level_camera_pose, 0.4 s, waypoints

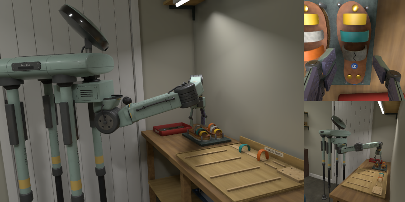R 247 356 1451, 0 100 0, -95 0 -31, 63. Base. Camera 1259, -1 15 99, 100 6 0
R562589613500600500405500469063 B500500500

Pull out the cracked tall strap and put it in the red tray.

R562598611500600500405500469064
